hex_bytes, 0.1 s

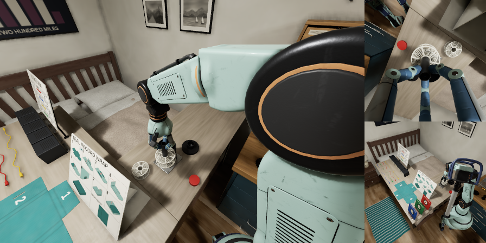R -79 436 348, 2 100 0, -81 2 59, 18, tips 0 -18 146, 15 7 145, -15 8 145. Base. Camera 719, 0 66 75, 100 0 0

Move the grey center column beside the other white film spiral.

8687908827FD803683F96800800800800800800800800800800800800
